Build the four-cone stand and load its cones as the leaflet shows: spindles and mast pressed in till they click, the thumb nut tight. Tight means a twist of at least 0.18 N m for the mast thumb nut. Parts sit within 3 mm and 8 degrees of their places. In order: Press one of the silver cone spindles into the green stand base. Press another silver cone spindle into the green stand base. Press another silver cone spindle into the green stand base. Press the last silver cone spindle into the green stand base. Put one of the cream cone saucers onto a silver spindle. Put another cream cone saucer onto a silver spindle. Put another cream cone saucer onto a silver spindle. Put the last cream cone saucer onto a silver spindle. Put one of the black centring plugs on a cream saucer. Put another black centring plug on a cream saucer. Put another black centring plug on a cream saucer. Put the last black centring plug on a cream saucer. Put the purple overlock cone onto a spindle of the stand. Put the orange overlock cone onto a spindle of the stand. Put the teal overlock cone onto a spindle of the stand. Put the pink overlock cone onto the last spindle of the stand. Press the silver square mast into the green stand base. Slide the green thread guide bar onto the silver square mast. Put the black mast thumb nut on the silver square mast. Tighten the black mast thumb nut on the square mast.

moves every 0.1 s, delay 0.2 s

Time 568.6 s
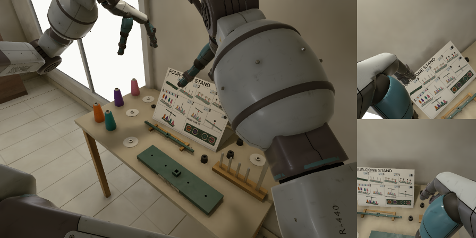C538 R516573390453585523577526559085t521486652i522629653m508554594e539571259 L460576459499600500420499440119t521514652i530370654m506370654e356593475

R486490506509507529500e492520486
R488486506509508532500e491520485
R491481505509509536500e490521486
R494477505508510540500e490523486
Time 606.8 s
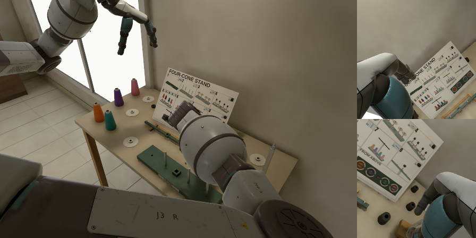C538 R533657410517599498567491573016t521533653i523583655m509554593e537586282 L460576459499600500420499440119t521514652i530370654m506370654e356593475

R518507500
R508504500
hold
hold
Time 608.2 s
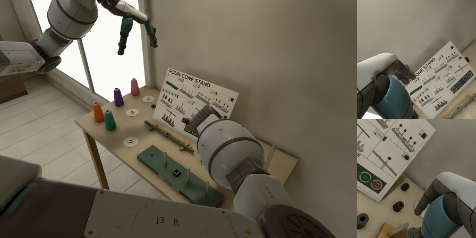C538 R548660410518598498567490573016t521533653i523583655m509554593e537585279 L460576459499600500420499440119t521514652i530370654m506370654e356593475

R500519500t500501500i500499500m500501500e498507502
R500519500t500501500i500498500
R500515500t500506499i501493498m500500498
R500509500t500500501i500501500m500500501
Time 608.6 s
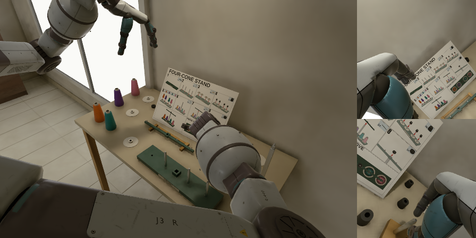C538 R548668410517598497567490573010t522536652i523579654m509554592e536588280 L460576459499600500420499440119t521514652i530370654m506370654e356593475

Rt500502500i500498500m500499500
Rt499497501i499504501m500500502
hold
R500501500500500501500t500500501i500501501
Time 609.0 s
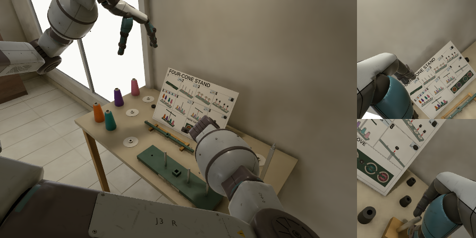C538 R548671410517598497567490573007t522538653i524577654m509554592e536590281 L460576459499600500420499440119t521514652i530370654m506370654e356593475

Rt500505500i500497500
R500501499t500506500i500496500
R500501499t500506500i501495500
Rt500505500i500496500
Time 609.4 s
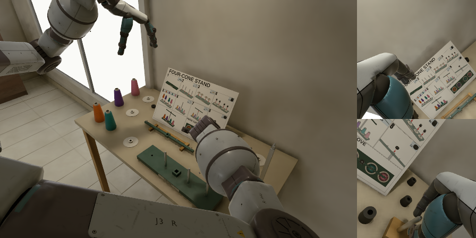C538 R548671410517599497567491573006t521539653i523577655m509554593e535590281 L460576459499600500420499440119t521514652i530370654m506370654e356593475

Rt500505500i500495500
Rt500505500i501495500
Rt501504499i501496499m500500499
Rt501510496i502491496m500500496
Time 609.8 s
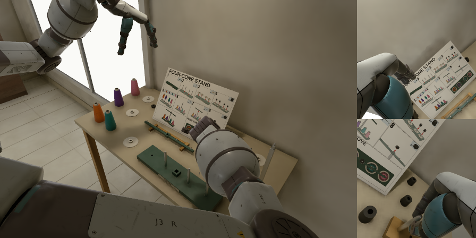C538 R548671410517599498567491573000t521545654i524573655m509554593e535591281 L460576459499600500420499440119t521514652i530370654m506370654e356593475

Rt502515494i503485494
R500498500t501516494i502485494m500500496
R500491500t502515495i502485495m500500496
R499483501m500500496
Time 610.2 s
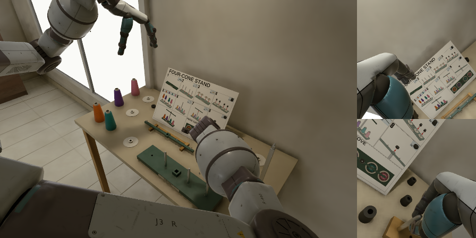C538 R548671410517599497567491573000t521546653i525571655m509554589e535591281 L460576459499600500420499440119t521514652i530370654m506370654e356593475

R491480502m500500496
R479481504500499500500m500500496e502492504
R464485507500497500500e501496509
R453489510500496500500m500500496e499501514
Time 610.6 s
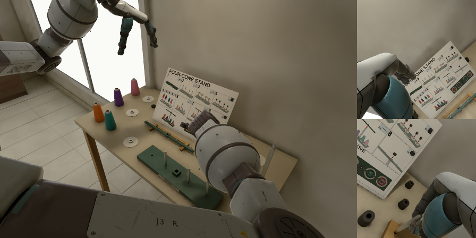C538 R545665411517599498567490573000t521546653i525571655m509555584e536589280 L460576459499600500420499440119t521514652i530370654m506370654e356593475

R446495510499497500500e497508519
R446496511499497500500e495509522
R446499511500496500500m500501498e494510524
R446500511500496500500e493510525
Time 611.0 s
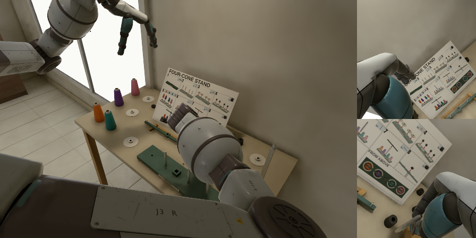C538 R526660415517599499564490577000t521546653i525571655m509555580e536589285 L460576459499600500420499440119t521514652i530370654m506370654e356593475

R445501510499496500500e491512527
R446500510499496500500e490512529
R446503510500496500500e488513530
R446504511500497500500e486514531
